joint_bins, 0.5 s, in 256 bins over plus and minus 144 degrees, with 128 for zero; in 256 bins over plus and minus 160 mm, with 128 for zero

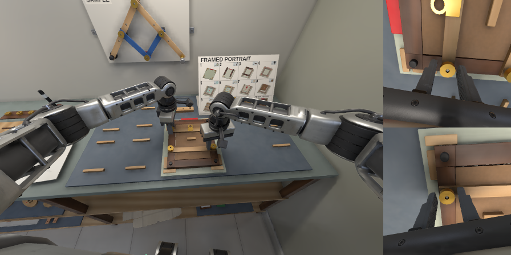R joints 70 20 -89 86 -109 83 48, 446 -45 60, 0 0 -100, -34 94 0, 34. L joints 64 25 -73 72 66 -87 -44, 521 144 61, 0 0 -100, -100 -4 0, 34. Torso joints 455. Base. Head 6 48. Camera 118 9 526, 67 7 -74, 11 -99 0

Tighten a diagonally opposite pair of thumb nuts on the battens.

131 128 124 128 131 125 73 80 125 127 134 128 124 125 181 79 128 128 128 128 128 128
